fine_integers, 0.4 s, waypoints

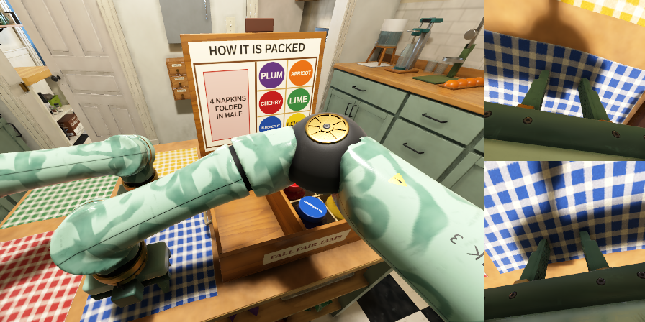R 328 180 16, 1 0 -100, 27 -96 0, 45. L 492 223 16, 0 1 -100, 28 -96 -1, 44. Base. Head 0 38. Camera 200 0 437, 79 0 -62, 0 -100 0
32756,18029,1571,-31095,-4334,-121,4496,49156,22263,1588,-31034,-4393,-77,4394,0,0,0,14,6646

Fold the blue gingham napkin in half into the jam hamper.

32801,17970,1296,-31095,-4335,-117,4496,49206,22277,1440,-31034,-4394,-77,4395,2,19,0,40,6635
